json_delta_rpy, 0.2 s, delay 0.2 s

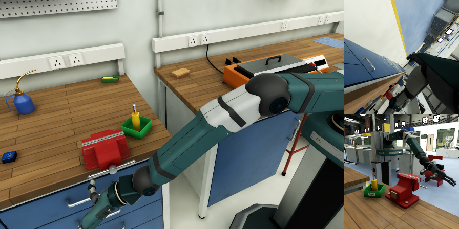R 863 -210 915, 61 -75 -28, 68 67 -31, 96, tips 15 -36 106, 21 130 107, 4 131 108. Camera 768 220 1494, -36 -73 -59, -90 44 0

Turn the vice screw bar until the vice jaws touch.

{"done": true}
